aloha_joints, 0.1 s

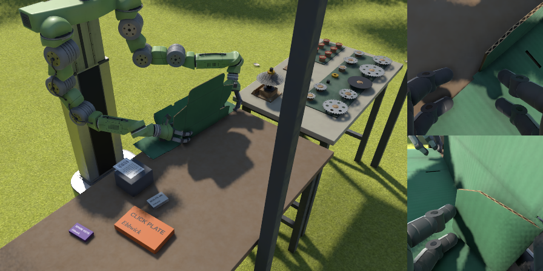R joints -16 -17 36 78 73 -62 37, 520 107 813, 43 82 -36, 90 -42 12, 39, tips 19 -28 147, 18 27 147, -18 27 146, -18 -29 147. L joints 40 15 62 14 73 -121 50, 543 418 810, 26 -47 -85, -72 -68 15, 48, tips 19 32 146, 18 -32 147, -18 -33 146, -18 32 147. Torso joints 624. Base. Camera 1528 -985 2002, -49 60 -63, 77 64 1
[0.703, 0.270, 1.084, 0.252, 1.277, -2.107, 0.867, 0.38, 0.019, 0.032, 0.146, 0.018, -0.032, 0.147, -0.018, -0.033, 0.146, -0.018, 0.032, 0.147, -0.287, -0.302, 0.634, 1.364, 1.277, -1.087, 0.649, 0.31, 0.019, -0.028, 0.147, 0.018, 0.027, 0.147, -0.018, 0.027, 0.146, -0.018, -0.029, 0.147, 0.624, 0.000, 0.000, 0.000]

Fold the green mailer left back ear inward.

[0.724, 0.205, 1.142, 0.257, 1.281, -2.117, 0.897, 0.38, 0.019, 0.032, 0.147, 0.018, -0.031, 0.146, -0.018, -0.031, 0.146, -0.018, 0.032, 0.146, -0.275, -0.266, 0.610, 1.321, 1.307, -1.138, 0.598, 0.29, 0.019, -0.027, 0.146, 0.018, 0.025, 0.146, -0.018, 0.027, 0.146, -0.018, -0.037, 0.148, 0.623, 0.000, 0.000, 0.001]
